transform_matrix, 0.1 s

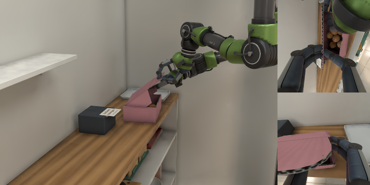R 499 -85 106, 89 5 -46, 6 -100 0, 1, tips 0 6 139, 12 23 146, -12 25 146. L 435 6 175, 76 -4 -65, -64 3 -76, 0, tips 0 6 140, 12 -11 144, -12 -9 144. Base. Camera 124 1448 534, 26 -92 -28, -96 -27 -1
right matrix: 0.461 0.058 0.886 0.499 0.029 -0.998 0.050 -0.085 0.887 0.002 -0.462 0.106; gripper: 0.001; thumb: 0.000 0.006 0.139; index: 0.012 0.023 0.146; middle: -0.012 0.025 0.146
left matrix: -0.051 -0.645 0.763 0.435 -0.999 0.031 -0.041 0.006 0.003 -0.764 -0.645 0.175; gripper: 0.000; thumb: 0.000 0.006 0.140; index: 0.012 -0.011 0.144; middle: -0.012 -0.009 0.144
base: 0.000 0.000 0.000

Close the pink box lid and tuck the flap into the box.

right matrix: 0.463 0.058 0.885 0.485 0.028 -0.998 0.051 -0.097 0.886 0.001 -0.464 0.113; gripper: 0.010; thumb: 0.000 -0.007 0.141; index: 0.012 0.028 0.146; middle: -0.012 0.029 0.146
left matrix: -0.052 -0.646 0.762 0.435 -0.999 0.032 -0.040 0.006 0.002 -0.763 -0.647 0.175; gripper: 0.011; thumb: 0.000 0.018 0.146; index: 0.012 -0.017 0.147; middle: -0.012 -0.017 0.147
